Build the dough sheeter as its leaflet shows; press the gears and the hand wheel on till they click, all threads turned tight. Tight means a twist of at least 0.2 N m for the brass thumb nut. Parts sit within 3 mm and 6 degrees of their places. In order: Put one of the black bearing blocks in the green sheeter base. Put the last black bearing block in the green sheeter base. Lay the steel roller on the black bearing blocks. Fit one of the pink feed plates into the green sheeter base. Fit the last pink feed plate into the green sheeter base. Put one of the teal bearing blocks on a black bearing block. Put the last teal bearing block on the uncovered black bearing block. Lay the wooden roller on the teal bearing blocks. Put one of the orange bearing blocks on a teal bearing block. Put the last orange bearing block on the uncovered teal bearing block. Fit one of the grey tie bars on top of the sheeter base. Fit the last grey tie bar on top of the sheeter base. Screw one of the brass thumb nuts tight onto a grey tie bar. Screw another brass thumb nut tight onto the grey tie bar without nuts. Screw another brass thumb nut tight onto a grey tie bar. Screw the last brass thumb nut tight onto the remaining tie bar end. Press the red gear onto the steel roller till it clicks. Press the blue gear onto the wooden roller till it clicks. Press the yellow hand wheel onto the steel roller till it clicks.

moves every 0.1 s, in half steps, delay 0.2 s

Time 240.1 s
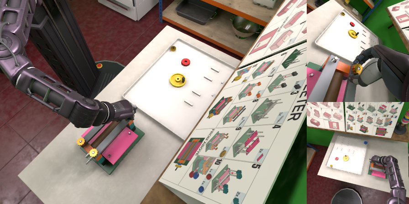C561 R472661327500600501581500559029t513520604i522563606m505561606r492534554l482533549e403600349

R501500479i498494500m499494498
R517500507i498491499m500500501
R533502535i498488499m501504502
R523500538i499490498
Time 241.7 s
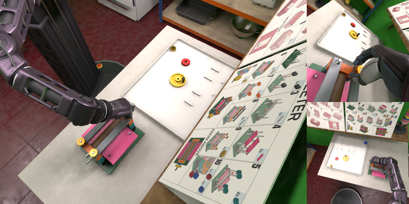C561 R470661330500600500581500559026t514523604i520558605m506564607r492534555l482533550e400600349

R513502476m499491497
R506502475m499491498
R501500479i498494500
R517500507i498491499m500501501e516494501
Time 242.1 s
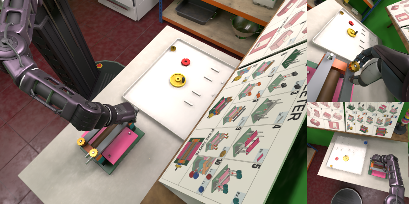C561 R473661325500600501581499559028t512520605i521566606m505555604r492534555l482533550e406601349

R535500536i498488499m501504501
R532498538i499490498
Ri500499500
R503498507t502505499i501503500
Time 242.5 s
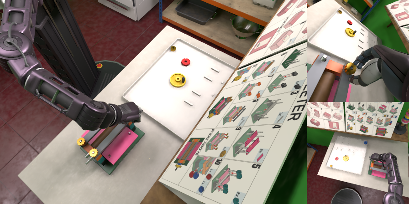C561 R478661329500600500581500558029t510514605i519555605m506558605r492534555l482533550e408600349

R503498505t503507499
Rt503509499
R498498505t504510499
R489498505t504511499
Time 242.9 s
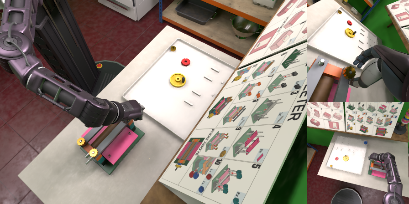C561 R478661329500600500581500559032t510514605i520558605m506558605r492534555l482533550e408600349

R483498511t505512498
R483498519t506511498
R491498527t508510498
R500496531t510511498
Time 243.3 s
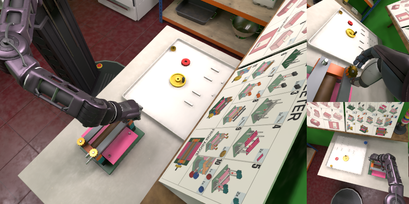C561 R475662329500600500581500559029t508517604i520558605m506558605r492534555l482533550e405600349

R491496518t509514498
R462498494t506516498
R455500480t501512498
R481500483t497499500
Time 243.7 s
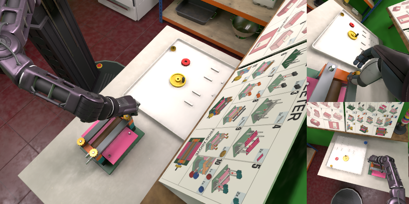C561 R472661332500600500581500559020t518526603i520558605m506558605r492534555l482533550e400599349

R507500488t495493501
R515500484t495491502m499493499
R514500478m498492498
R515500475m498491498
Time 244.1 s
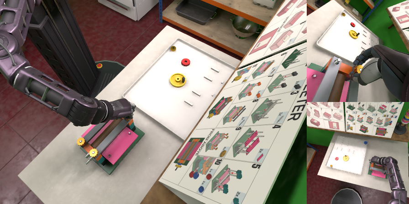C561 R471661329500600500581500559027t514522604i520559605m506564606r492534555l482533550e401600349

R510500475m499490498
R503500474i498495500m500492498
R507500492i498492500m500498500
R527500524i498489499m500503501
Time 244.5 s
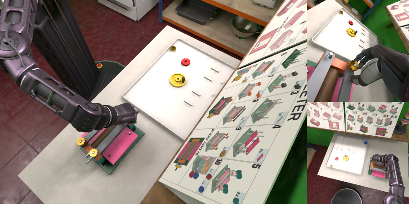C561 R473661324500600500581499559027t513520605i521566606m505554604r492534555l482533550e407601349

R531500541i499489498m500504501
R510498531i500495499
R491498518i500501500
R485498519t503505499i500503500m500501500
